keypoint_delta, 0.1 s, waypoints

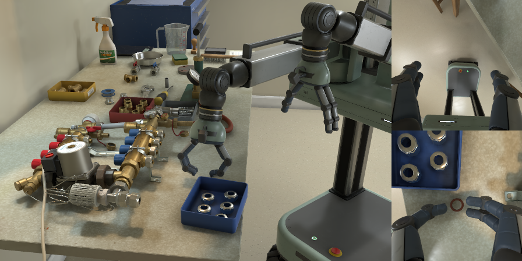R 12 577 937, -13 96 -26, -98 -7 20, 31, tips 0 -25 129, 12 23 131, -12 23 131. L 275 432 980, 0 100 0, -60 0 80, 126, tips 0 75 145, 12 -74 147, -12 -74 147. Camera 1361, 0 43 90, 100 1 0

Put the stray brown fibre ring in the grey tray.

R500517498496499500505500498t500500500i500499500m500500500 L500500501
